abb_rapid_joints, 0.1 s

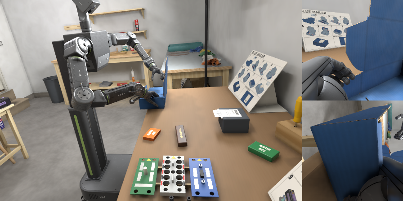R joints 17 46 -49 114 42 -38 -55, 458 -112 886, 64 -2 -77, -2 100 -4, 3, tips 10 30 104, 18 46 104, 4 46 104, -11 45 102, -23 45 91. L joints 91 72 -133 113 45 13 76, 433 190 971, -7 -73 -68, -96 24 -16, 58, tips 13 -5 105, 17 -75 106, 3 -75 105, -10 -76 102, -23 -78 91. Torso joints 815. Base. Camera 619 -1187 1360, -16 91 -38, 99 14 -10
T_ROB_R: MoveAbsJ [17.3,46.0,-48.6,113.7,42.3,-38.4,-55.1], vmax, fine, tool0;
T_ROB_R: g_MoveTo 3.4;
T_ROB_R: Set_thumb [10.5,30.1,104.0];
T_ROB_R: Set_index [18.1,46.1,103.9];
T_ROB_R: Set_middle [4.0,46.0,104.2];
T_ROB_R: Set_ring [-10.9,45.2,101.8];
T_ROB_R: Set_little [-23.2,45.1,91.4];
T_ROB_L: MoveAbsJ [90.7,71.5,-133.1,112.7,44.8,13.2,76.0], vmax, fine, tool0;
T_ROB_L: g_MoveTo 57.5;
T_ROB_L: Set_thumb [12.7,-4.9,104.8];
T_ROB_L: Set_index [17.5,-75.3,105.5];
T_ROB_L: Set_middle [3.4,-74.7,105.3];
T_ROB_L: Set_ring [-10.3,-76.3,102.4];
T_ROB_L: Set_little [-23.3,-77.7,90.8];
Set_torso [814.8];
Set_base [0.0,0.0,0.0];

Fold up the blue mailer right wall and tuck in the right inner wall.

T_ROB_R: MoveAbsJ [16.9,45.8,-49.4,111.9,42.3,-36.0,-56.9], vmax, fine, tool0;
T_ROB_R: g_MoveTo 0.0;
T_ROB_R: Set_thumb [16.6,64.4,84.9];
T_ROB_R: Set_index [16.9,31.3,96.7];
T_ROB_R: Set_middle [4.2,37.9,100.2];
T_ROB_R: Set_ring [-9.6,40.5,100.1];
T_ROB_R: Set_little [-23.0,45.4,91.1];
T_ROB_L: MoveAbsJ [87.6,67.4,-134.4,100.1,42.3,29.0,89.8], vmax, fine, tool0;
T_ROB_L: g_MoveTo 60.0;
T_ROB_L: Set_thumb [12.8,-2.8,104.6];
T_ROB_L: Set_index [17.4,-75.9,105.4];
T_ROB_L: Set_middle [3.4,-75.3,105.3];
T_ROB_L: Set_ring [-10.3,-76.5,102.4];
T_ROB_L: Set_little [-23.4,-78.3,90.4];
Set_torso [813.7];
Set_base [0.0,0.2,0.0];
